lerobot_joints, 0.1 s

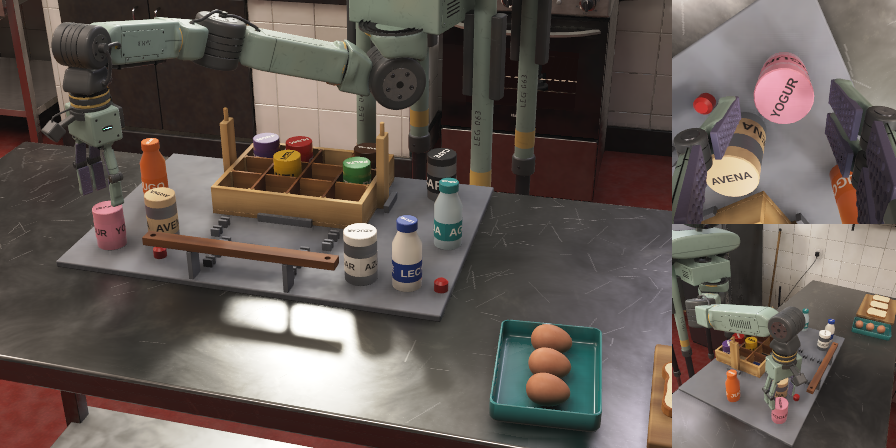R joints 46 108 -85 53 -78 105 24, 835 -202 996, 0 0 -100, -26 -96 0, 64. Torso joints 613. Base. Camera 1924 971 1738, -74 -49 -47, -54 84 -3
{"j1.pos": 46.2, "j2.pos": 107.9, "j3.pos": -85.2, "j4.pos": 52.9, "j5.pos": -78.1, "j6.pos": 104.6, "j7.pos": 24.2, "grip.pos": 53, "t1.pos": 613.2, "forward.pos": 0.0, "left.pos": 0.0, "turn_left.pos": 0.0}

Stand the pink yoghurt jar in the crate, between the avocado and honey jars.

{"j1.pos": 46.4, "j2.pos": 107.9, "j3.pos": -85.2, "j4.pos": 53.4, "j5.pos": -78.2, "j6.pos": 104.3, "j7.pos": 24.5, "grip.pos": 53, "t1.pos": 613.3, "forward.pos": 0.0, "left.pos": 0.0, "turn_left.pos": 0.0}
